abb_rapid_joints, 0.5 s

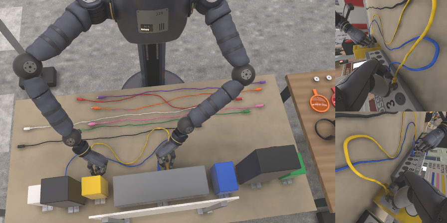R joints 90 46 -137 80 27 6 -5, 634 -298 51, 71 -18 -68, 1 97 -24, 1, tips 15 34 124, 19 56 125, 7 45 63, -10 43 56, -22 41 51. L joints 63 25 -94 81 32 -25 -26, 627 7 51, 75 6 -66, 5 99 14, 1, tips 16 -34 124, 16 -56 126, 6 -45 62, -10 -43 56, -22 -42 50. Torso joints 770. Base. Camera 867 -46 1274, -38 6 -92, 11 99 2
T_ROB_R: MoveAbsJ [90.2,46.2,-136.7,80.2,27.3,6.2,-4.9], vmax, fine, tool0;
T_ROB_R: g_MoveTo 1.2;
T_ROB_R: Set_thumb [15.0,34.3,123.7];
T_ROB_R: Set_index [19.2,56.2,125.3];
T_ROB_R: Set_middle [6.8,44.7,62.8];
T_ROB_R: Set_ring [-10.0,42.9,55.8];
T_ROB_R: Set_little [-21.7,41.4,50.7];
T_ROB_L: MoveAbsJ [62.9,24.6,-94.4,81.3,32.2,-24.7,-25.7], vmax, fine, tool0;
T_ROB_L: g_MoveTo 1.4;
T_ROB_L: Set_thumb [15.7,-34.5,123.8];
T_ROB_L: Set_index [16.1,-56.4,125.5];
T_ROB_L: Set_middle [6.0,-45.3,62.3];
T_ROB_L: Set_ring [-10.0,-43.5,55.6];
T_ROB_L: Set_little [-22.1,-42.3,50.4];
Set_torso [770.3];
Set_base [0.0,0.0,0.0];

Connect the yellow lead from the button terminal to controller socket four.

T_ROB_R: MoveAbsJ [90.2,46.4,-136.4,80.5,27.2,5.9,-5.1], vmax, fine, tool0;
T_ROB_R: g_MoveTo 0.5;
T_ROB_R: Set_thumb [17.2,52.2,117.8];
T_ROB_R: Set_index [19.2,39.1,118.2];
T_ROB_R: Set_middle [6.7,44.9,63.4];
T_ROB_R: Set_ring [-10.1,43.2,55.6];
T_ROB_R: Set_little [-21.3,41.4,50.7];
T_ROB_L: MoveAbsJ [62.6,24.6,-93.8,81.5,31.3,-25.2,-25.4], vmax, fine, tool0;
T_ROB_L: g_MoveTo 0.0;
T_ROB_L: Set_thumb [14.6,-52.4,117.9];
T_ROB_L: Set_index [19.1,-37.4,118.5];
T_ROB_L: Set_middle [6.0,-45.4,62.3];
T_ROB_L: Set_ring [-10.0,-43.6,55.5];
T_ROB_L: Set_little [-21.7,-42.3,50.3];
Set_base [0.2,0.0,0.0];
